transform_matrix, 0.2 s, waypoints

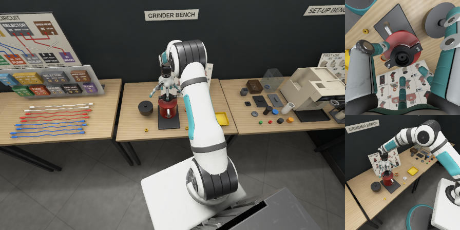R 685 -106 252, -1 1 -100, 95 -31 -1, 91, tips 0 -57 146, 111 -36 130, 30 42 147, -30 42 146, -110 -36 132. Base. Camera 10 156 1007, 52 -24 -82, -41 -91 0
matrix: 0.310 0.951 -0.007 0.685 0.951 -0.310 0.008 -0.106 0.005 -0.009 -1.000 0.252; gripper: 0.091; thumb: 0.000 -0.057 0.146; index: 0.111 -0.036 0.130; middle: 0.030 0.042 0.147; ring: -0.030 0.042 0.146; little: -0.110 -0.036 0.132
base: 0.000 0.000 0.000

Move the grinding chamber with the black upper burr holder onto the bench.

matrix: 0.344 0.939 -0.003 0.687 0.939 -0.344 0.006 -0.110 0.004 -0.005 -1.000 0.246; gripper: 0.092; thumb: 0.000 -0.055 0.147; index: 0.113 -0.036 0.129; middle: 0.032 0.043 0.147; ring: -0.032 0.044 0.147; little: -0.114 -0.037 0.128
